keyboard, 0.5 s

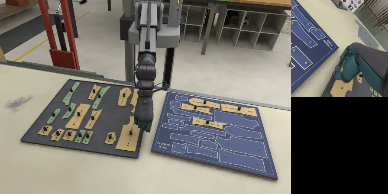R 31 644 599, -1 100 0, -2 0 -100, 8, tips 18 28 104, 18 67 105, 7 36 86, -9 31 78, -18 33 70. Base. Camera 685, 2 62 78, 100 -4 0

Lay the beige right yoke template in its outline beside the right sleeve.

> a111 f1 s24 q19
